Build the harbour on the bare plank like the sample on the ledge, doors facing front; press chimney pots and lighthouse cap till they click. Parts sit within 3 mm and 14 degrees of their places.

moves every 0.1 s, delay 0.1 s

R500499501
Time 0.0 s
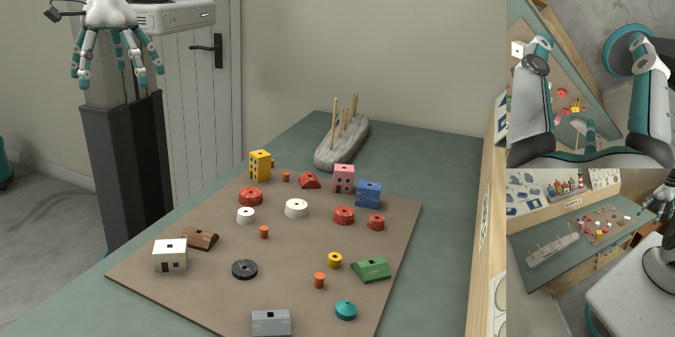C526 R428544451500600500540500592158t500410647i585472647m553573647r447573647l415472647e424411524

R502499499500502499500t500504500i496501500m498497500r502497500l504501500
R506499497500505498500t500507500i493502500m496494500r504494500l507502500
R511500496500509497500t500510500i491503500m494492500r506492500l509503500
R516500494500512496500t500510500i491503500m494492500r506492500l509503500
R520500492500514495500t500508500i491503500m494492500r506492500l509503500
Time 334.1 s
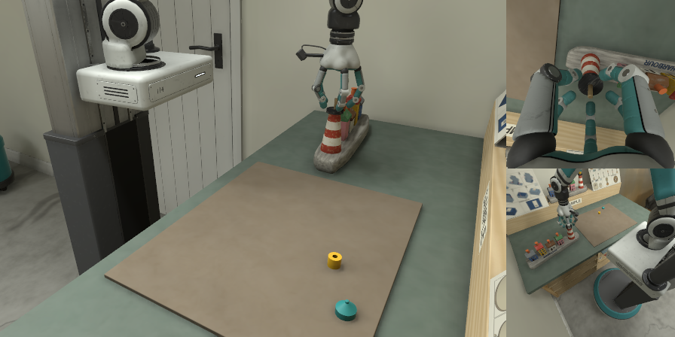C526 R553571499501600500592499539054t500465647i533489647m521529647r479528647l467489647e471449500

R496468480t500506500i495502500m496495500r503495500l505502500
R493477467t500506500i492503500r503495500
R491489455t500506500i495501500m496495500r504495500l505502500
R491498448500501500500t500505500i495501500m497495500r504495500l505502500
R490505445t500502499i498500499m499498499r501498499l503501499
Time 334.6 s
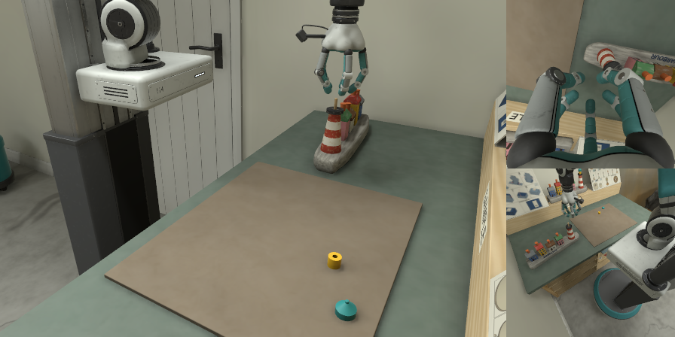C526 R551560483501600501592499539040t500473647i527491647m516523647r483523647l473491647e464445496

R490510445500501500500t500505498i494502498m496494497r504495497l506502498
R489513446500502500500t500501500i499501500m499499500r501499500l501500500
R490515446t500501500i499501500m499498500r501499500l501500500
R490517447499501500500t500504499i495502498m497495498r503495498l505501498
R490518447499501500500t500499500i500500501m500501500r500500501l500500501
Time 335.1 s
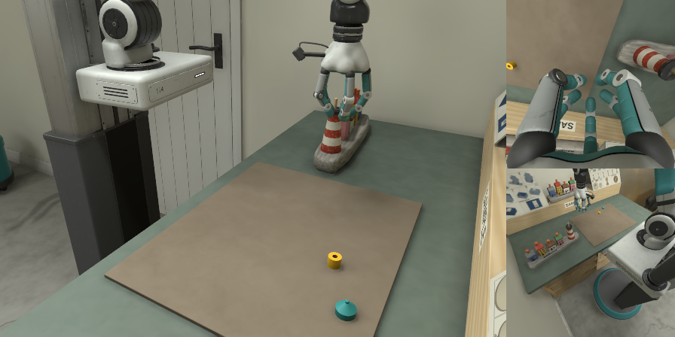C526 R546566454500600501593499537032t500476646i523493646m514519646r486519646l477492646e466447485

R490519448499501500500t500499501m501502501r499502501l499500501
R490520448499501500500
R490521449499501500500
R490522449499502500500
R490522449
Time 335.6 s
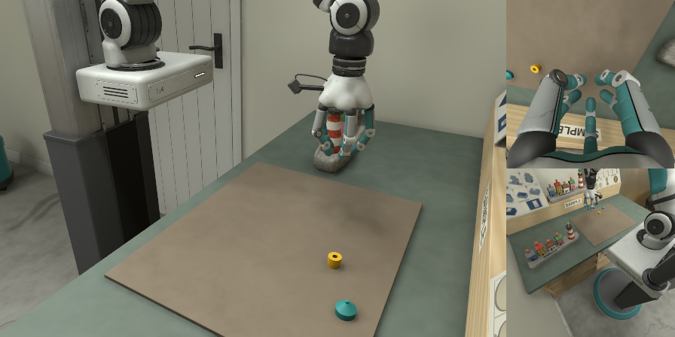C526 R541578427500600501594500535033t500476647i523493647m514520647r486520647l477493646e471455472

R491522449
R491522450500501500500
R491522451
R491521455499501500500
R492519460
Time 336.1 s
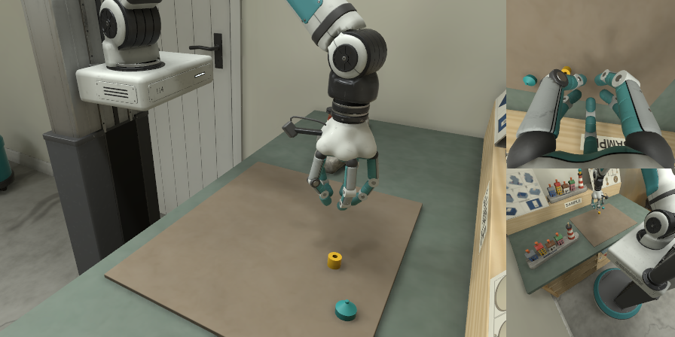C526 R537590400500600501594500533033t500476647i523493647m514520647r486520647l477493646e475467456

R494514469499501500500
R495510478
R497505487499501499500
R498502493
hold
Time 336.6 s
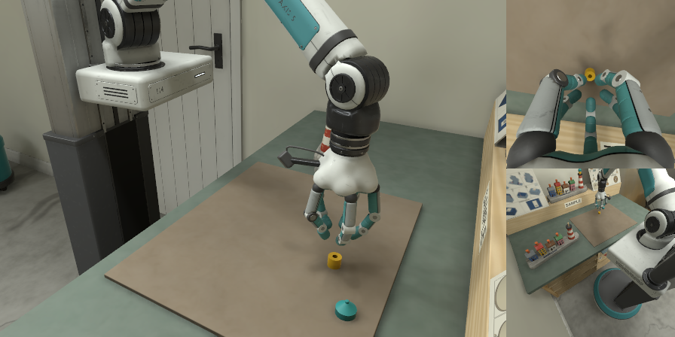C526 R535596387500600500595500532033t500476647i523493647m514520647r486520647l477493646e476476447

hold
hold
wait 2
R500499502
hold
hold
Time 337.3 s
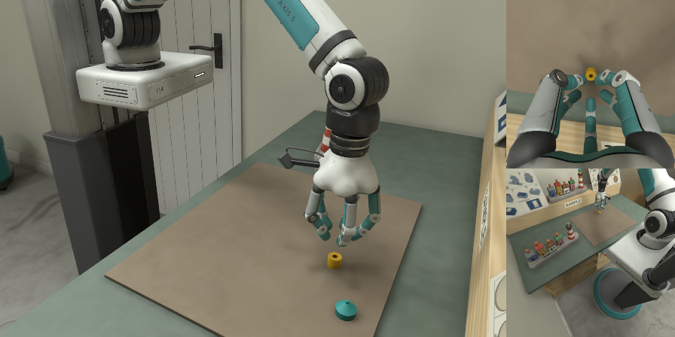C526 R535596387500600500595500532033t500476647i523493647m514520647r486520647l477493646e476476447

hold
R499505501
R499512501
R499518501
R500521501
R499523501
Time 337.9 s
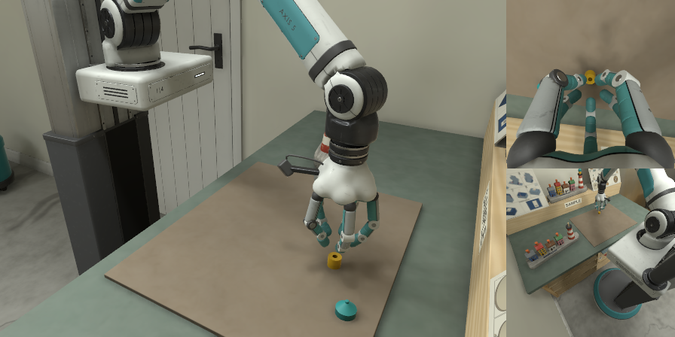C526 R535601387500600500595500532033t500476647i523493647m514520647r486520647l477493646e477479446

R499521501t500502500i498501500m499499500r501498500l501500500
R499516500t500506500i495502500m497496500r503496500l504501500
R499510500i494502500r503496500
R499505501t500506500i494502500m497496500r503496500l504501500
Rt500506500i494502500m497496500r503496500l505502500
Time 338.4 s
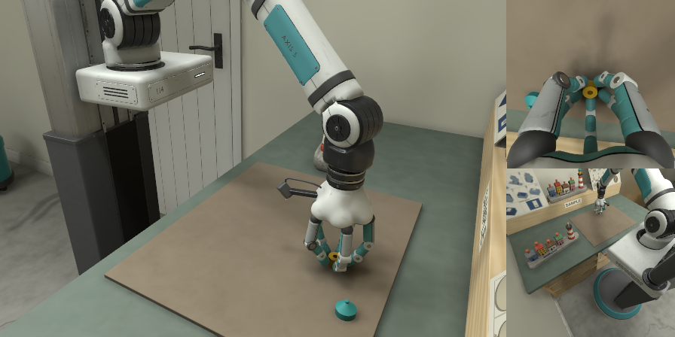C526 R535611387500600500595500532025t500481647i519494647m512517647r488517647l479493647e479485444

Rt500501499i494502499m497495500r502497500
Rt500500499i496501499m500499499r500499499l505502500
R499499500t500505498i495501497m497496497r503495497l503501498
Rt500509496i491503495m494492495r506492495l508502495
hold
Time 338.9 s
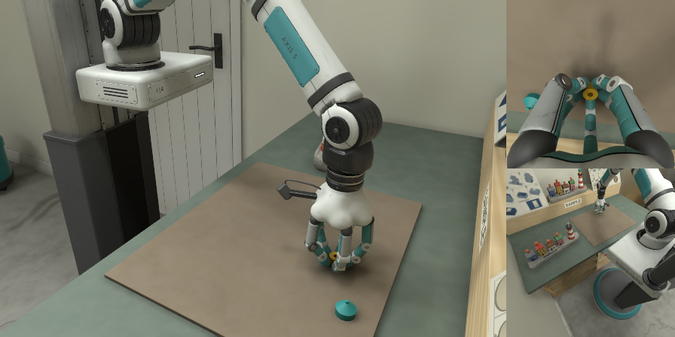C526 R535611387500600500595500532021t500483647i515495648m511515647r489516647l483494648e479485444

Rt500508497
R500494501t500507497
R500484503
R501476510
R502472520
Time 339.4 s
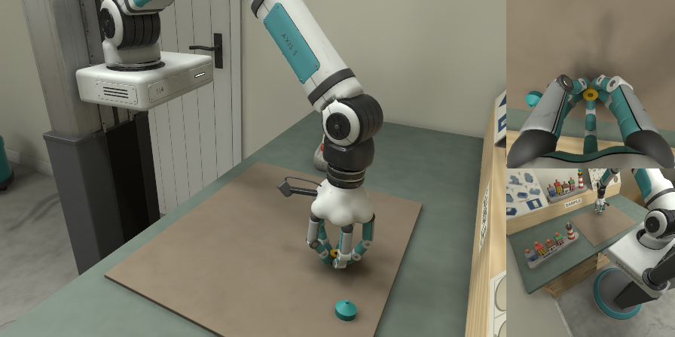C526 R535609387500600500595500532020t500484647i515496647m510515647r489515647l483494646e479483445

R504470532501499500500
R506468542
R507468547500499501500
R507470549
R507472551500499500500
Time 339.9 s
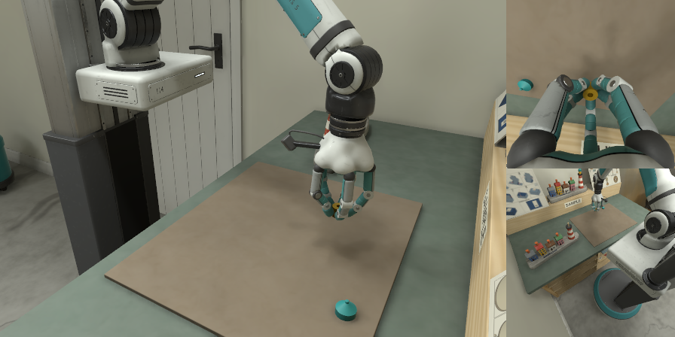C526 R538593405500600500594500533020t500484647i515496647m510515647r489515647l483494646e476468456

R507472551501499500500
R508473551501499500500
R508475552
R507476552500499500500
R507476552500498501500
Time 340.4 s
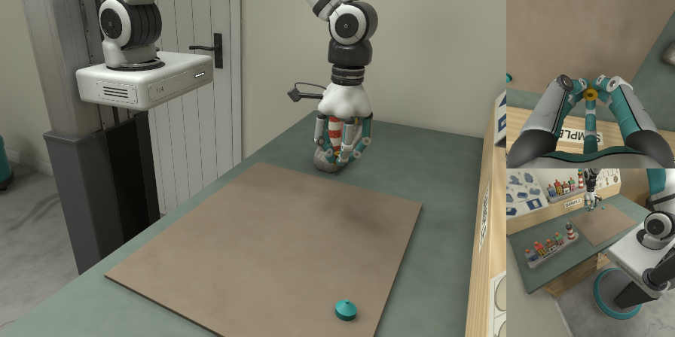C526 R542579432500600500594500534020t500484647i515496647m510515647r489515647l483494646e472455473

R508477552
R508478553501499500500
R507479553501499500500l508503496
R507480553
R508482554501499500500
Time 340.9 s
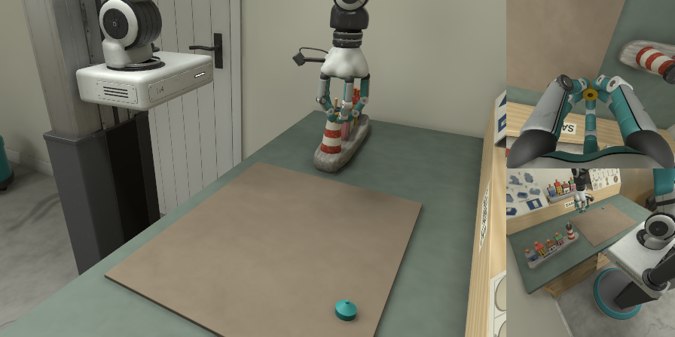C526 R547568458500600499593501536020t500484647i515496647m510515647r489515647l483494646e467448487

R508484555500498500500
R507487553
R507492549501499500500
R506497541
R504503532501499500500
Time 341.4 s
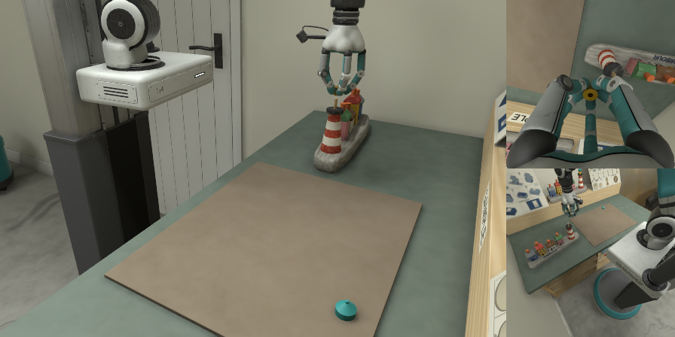C526 R552560489499600499592501538020t500484647i515496647m510515647r489516647l483495646e465446497

R502506521
R501507510
R499504503
R499501500
hold
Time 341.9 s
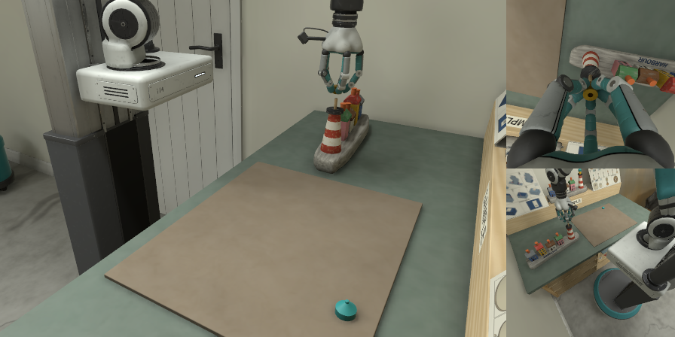C526 R553563499499600499592501539020t500484647i515496647m510515647r489516647l483495646e467447500

hold
hold
hold
R498499498
hold
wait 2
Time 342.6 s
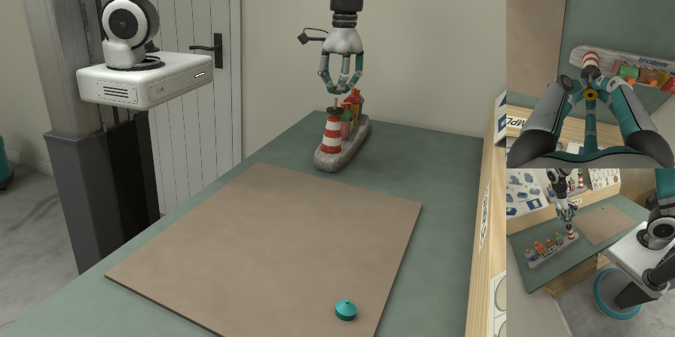C526 R553563499499600500592501539020t500484647i515496647m510515647r489516647l483495646e467447500

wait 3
R498502500
R498505500
R498507500500500501500
R499509499
R499513499
R498515499
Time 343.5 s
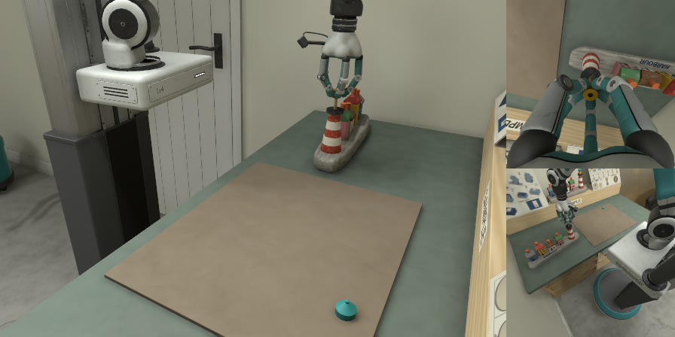C526 R553566499498600500592502539020t500484647i515496647m510515647r489516647l483495646e469448500

R498514500
R499511500
R498507500
R498504499
Ri493503496m494492495
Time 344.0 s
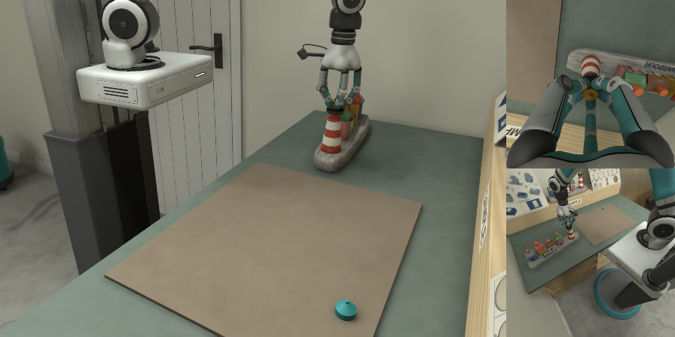C526 R553573499498600500592502539020t500484647i515496647m510515647r489516647l483495646e472450500

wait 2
R499500500t500505498i494502498m495494497r504494497l506502497
Rt500502499i498501499m498498499r501498499l502501499
Rt500499500i501500500m501500500r500501500l499500500
Rm501501500r500501500
Rt500499500r500501500l499500500
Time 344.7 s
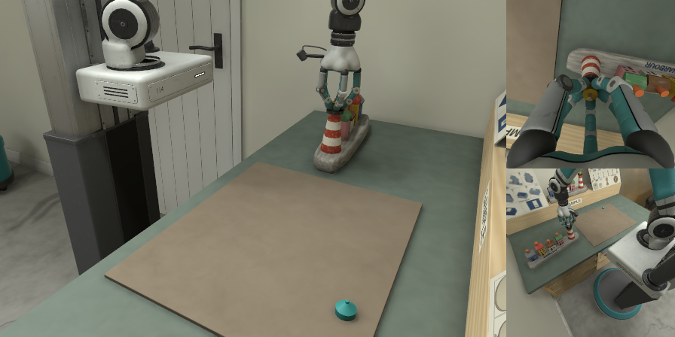C526 R553574499498600500592502539021t500483648i515496647m511515647r488516647l482494647e473450500

Ri501500500m500501500r499501500
Rt500497500i503499500m502502500r498502500l497499500
Rt500493499i507497499m503505499r496505499l494498499
Rt500494499
Rm502502500r498502500l497499501
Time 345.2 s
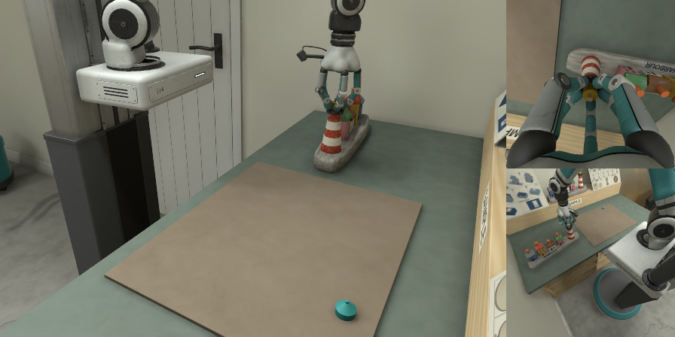C526 R553574499498600500592502539028t500479647i519495647m513518647r487519647l479493646e473450500

Rt500499500r500499500l500500501
Rm500499500r501498500
R499498499
R499489499t500501500
R498478498
R497470492
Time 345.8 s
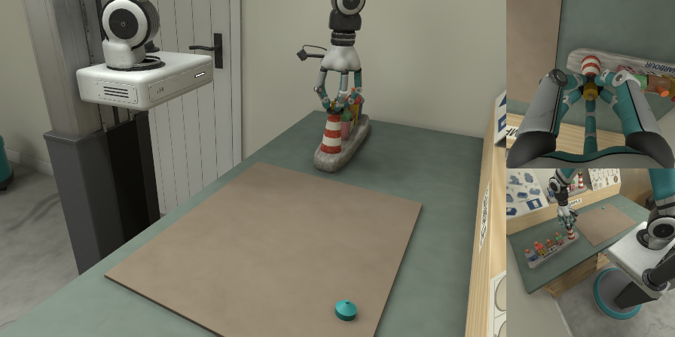C526 R553573499498600500592502539033t500476647i523493646m514520647r486520647l477493647e472450500

R496470483t500498500i501499500m501501500r499501500l499499500
R495476469t500495500i504498500m503503500r498503500l496498500
R494484457i504499500
R492493449l497499500
R491500445500501500500
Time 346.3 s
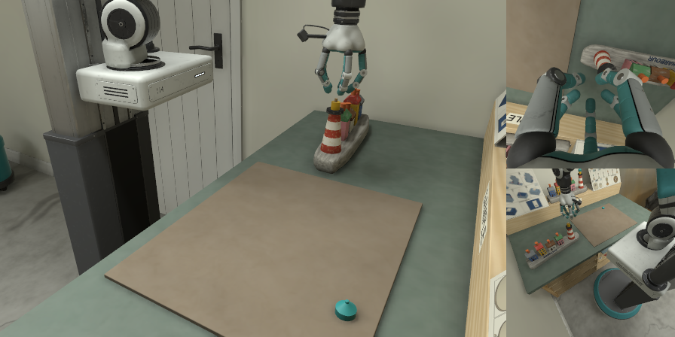C526 R551560487498600500592502539039t500472647i526491646m516522647r484522646l474491647e465446496

R491505444m500501500
R492508445499501499500
R491511446499501499500
R491512446
R491513446500501500500
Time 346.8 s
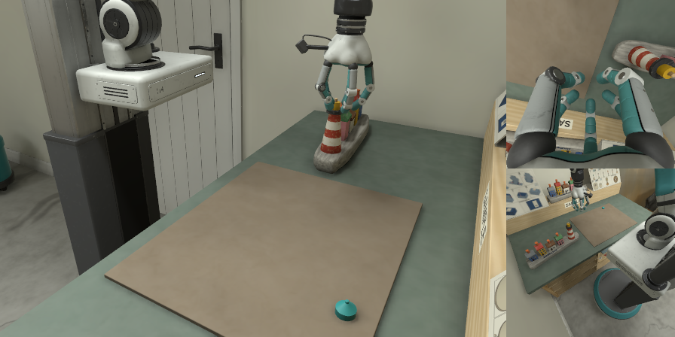C526 R548563458499600500593501538041t500471647i527491646m517523647r484522647l473491647e466447486

R491514446
R491515446499501500500
R492515446499501499500
R492516447499501499500
R491517448
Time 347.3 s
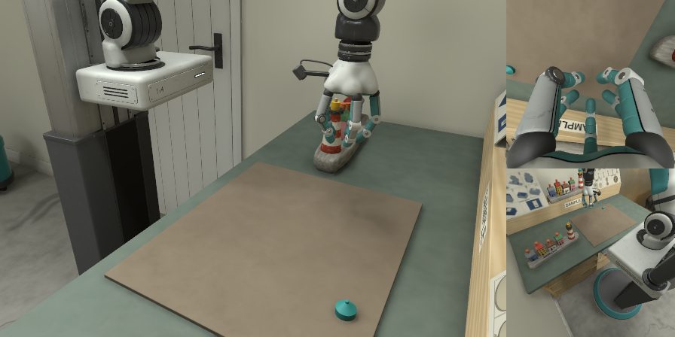C526 R544571429499600500593501536041t500471647i527491646m517523647r484522647l473491647e470454473

R491518448500501500500
R492518448500502500500
R492518448
R492518448499501499500
R491519448
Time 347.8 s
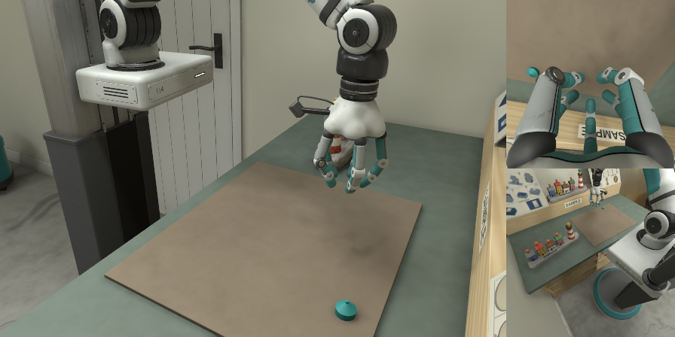C526 R540581401499600501594501534041t500471647i527491646m517523647r484522647l473491647e474465457

R492519448499501499500
R492519449
R492519451499501500500
R493517456499501500500
R494514462
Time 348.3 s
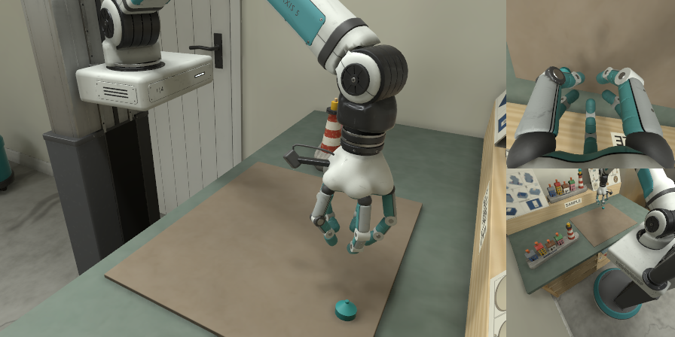C526 R536592373500600500594500533041t500471647i527491646m517523647r484522647l473491647e475483442

R495510472500501499500
R496507480
R498503488
R499501495499500500500
hold
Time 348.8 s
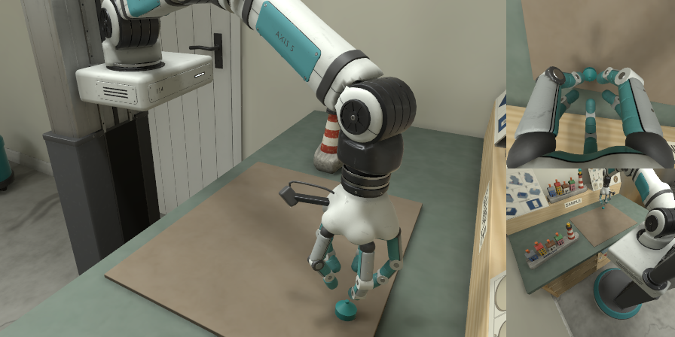C526 R534597359500600501595499532041t500471647i527491646m517523647r484522647l473491647e475497434

hold
hold
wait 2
R500499502
hold
hold
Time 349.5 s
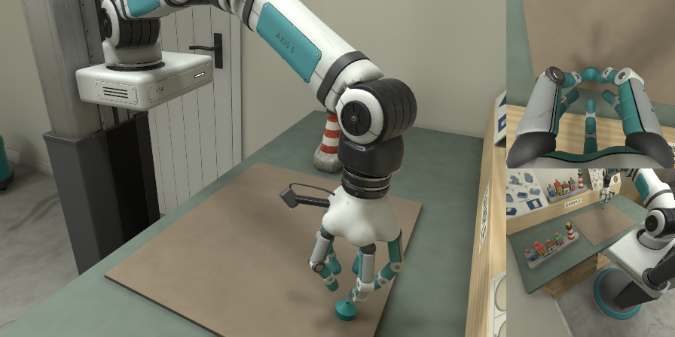C526 R534598359500600500595500532041t500471647i527491646m517523647r484522647l473491647e475498434

hold
R499504502
R499510502
R500518502
R500522501
R500523501
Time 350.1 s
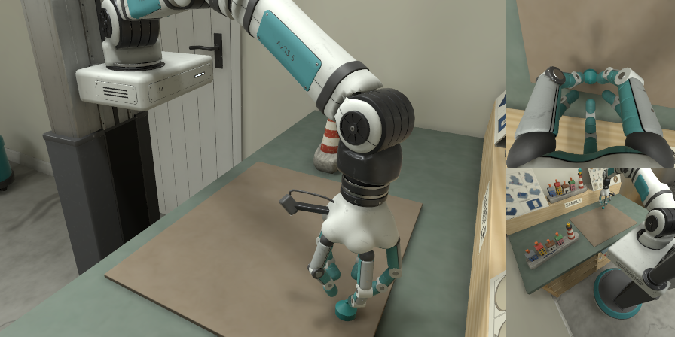C526 R534602359500600500595500532041t500471647i527491646m517523647r484522647l473491647e476500433

R499520501t500502500i499500500m499498500r501499500l502501500
R499515502t500505500i496501500m497496500r503496500l505502500
R499510501t500505500m497496500l505502500
Rt500505500i495501500m497496500r503496500l506502500
Rt500505500i495501500m497496500r503496500l506502500
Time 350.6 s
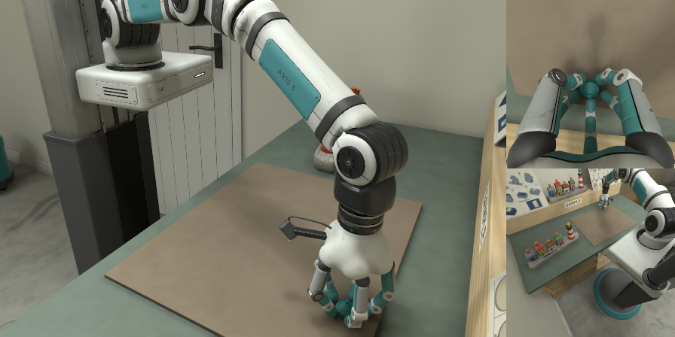C526 R534612359500600500595500532033t500476647i524492647m515520647r486520647l476492647e477506432

Rt500505500i495502500m497496500r503496500l506502500
Rt500500499i498501500m499499499r500500499l501500499
Rt500504498i495502498m496495497r503495497l506502497
Rt500507496i492502496m494492495r506492495l510503495
hold
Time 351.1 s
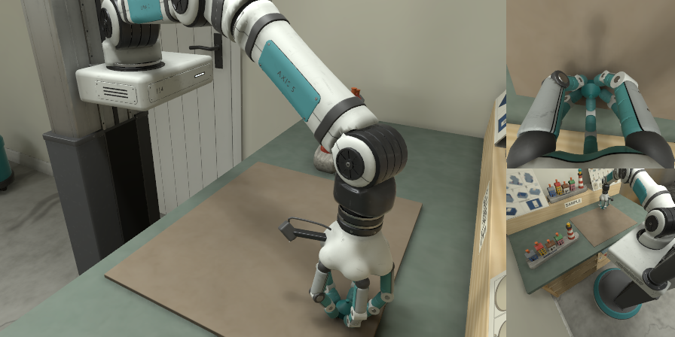C526 R534612359500600500595500532029t500478647i521493647m513518647r487518647l479493647e477506432

R500491502i493502496m495493496r505493496l509503496
R500482505l508503496
R501475513
R502475524
R504474535
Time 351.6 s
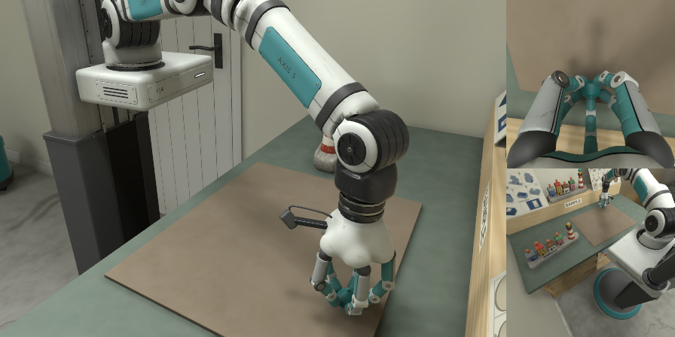C526 R534606361500600500595500532027t500479647i520493646m513517647r488518646l480494647e477500434

R505473543
R506473547500499501500
R506474549
R506476550501499500500
R506477550501499500500
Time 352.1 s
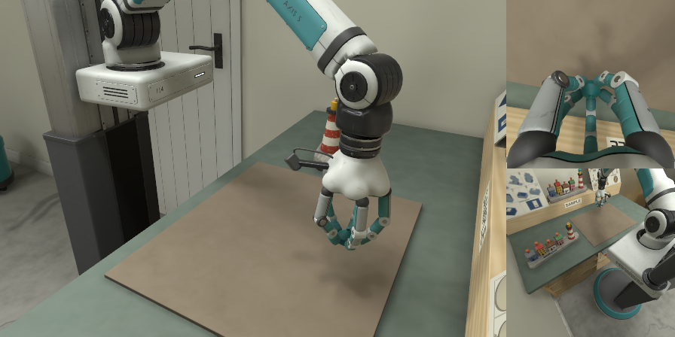C526 R538593383500600499595501532027t500479647i520493646m513517647r488518646l480494647e476478446

R506478550
R506478551500499500500
R506479551
R506480551501499501500
R506481551501499501500
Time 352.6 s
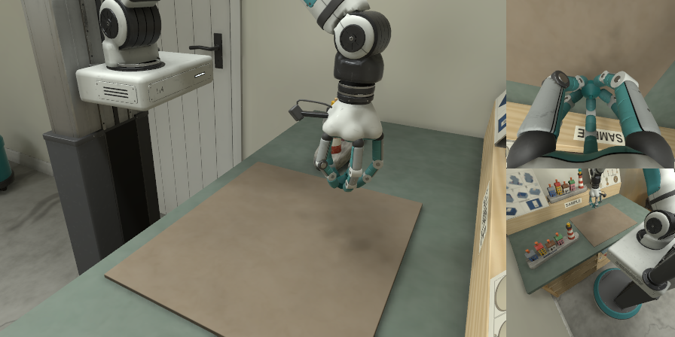C526 R541582410500600499594500534027t500479647i520493646m513517647r488518646l480494647e474462462

R507481551501499500500r503492497
R506481551501499500500
R506482551m497492496r502493497
R506483551500499500500
R506483552500498500500
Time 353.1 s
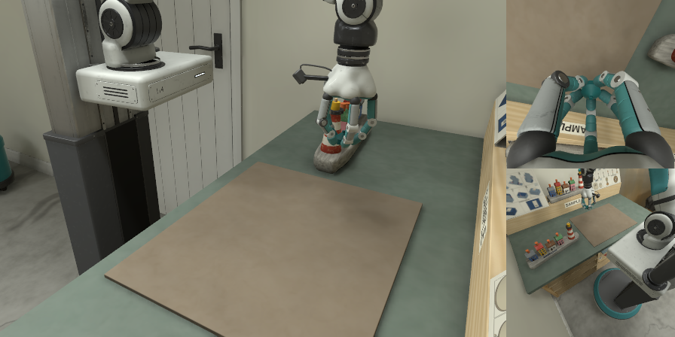C526 R545572438499600500594501535027t500479647i520493646m512518647r488517646l481493647e470452477

R506483552i493503497m498491497r502493497
R506485552
R506487552501499500500
R506487552
R506489552501499500500
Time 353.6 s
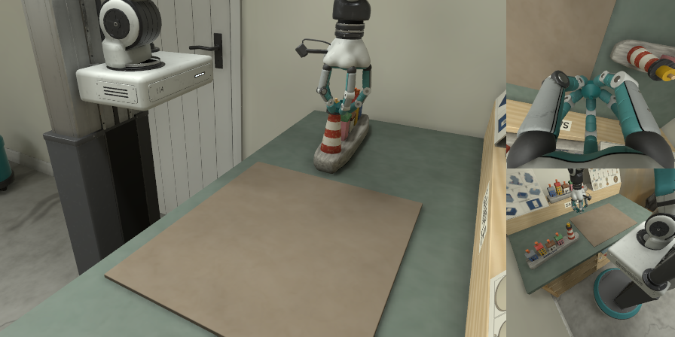C526 R549564466499600499593501537027t500479647i520493646m512518647r488517646l481493646e466447489

R506491552
R505495548
R505498542501499500500m499490496r501493497l506504497
R503503532
R502506522
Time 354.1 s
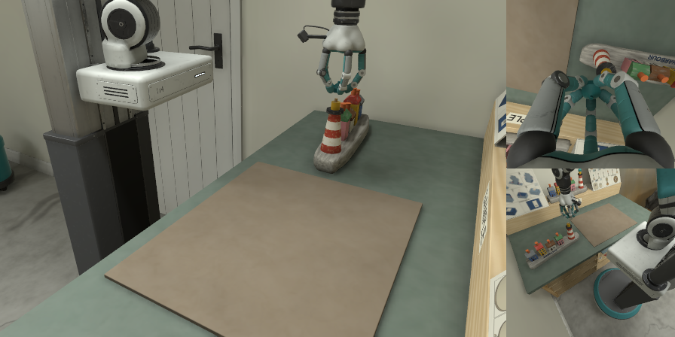C526 R553561492499600499592501539027t500479647i520493646m512518647r488517646l481493647e466446498

R501506512
R500504506
R499502502
hold
hold
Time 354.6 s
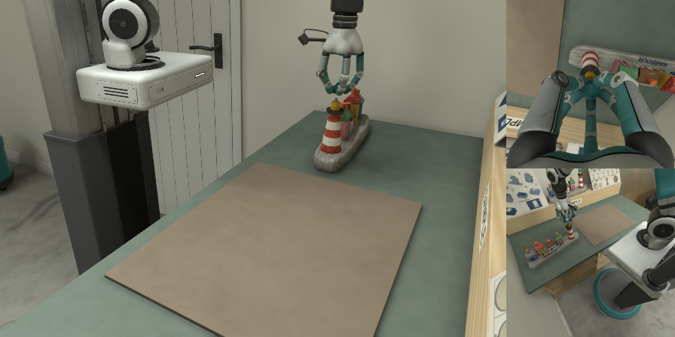C526 R554564499499600500592501539027t500478647i520493646m513517647r488517646l481494647e468447500

hold
hold
hold
R498499498
hold
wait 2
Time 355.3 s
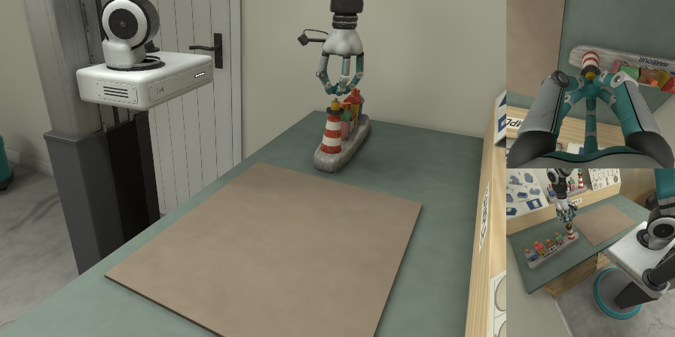C526 R553564499499600500592501539027t500478647i520493646m513517647r488517646l481494647e468447500

Ri493504496r500492498l506503497
hold
hold
R499502499499500501500t500513494i484506491m493483490r507485492l515506492
R499506499499500502500t500522487i472510480m485473479r515475480l527510481
R500510499t500529481i464513471m480467470r520469471l535513472
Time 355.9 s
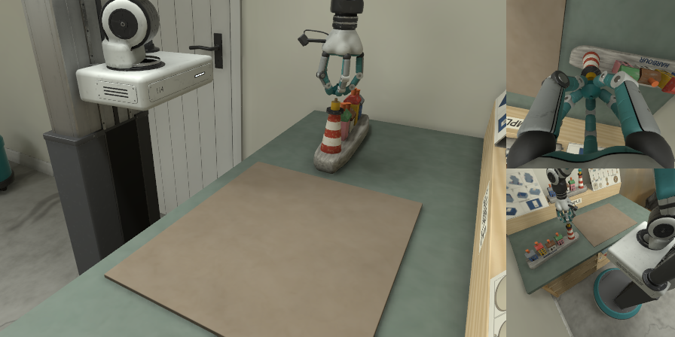C526 R553565499498600499592502539025t500479646i520493646m512517646r488516647l482493646e468447500

R499511499r519469473
R498508499r519470474l533514473
R498506500i464512471m482467471
R499505500
R499506499
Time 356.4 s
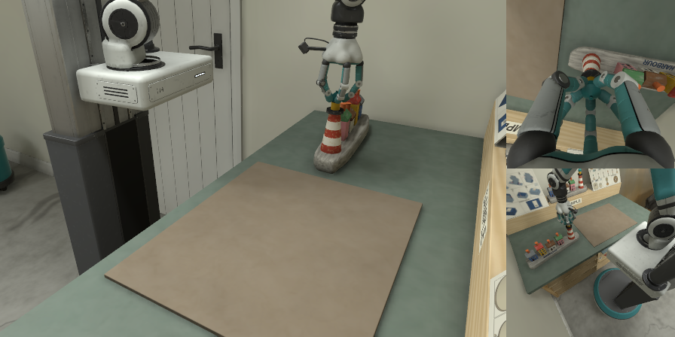C526 R554570499497600499592503539024t500480646i520494645m511517646r489515645l483493646e471449500

R498507499
R498510499
R498512500m483466472l532515473
R498514500i465512472m479469472r521471472l534513471
hold
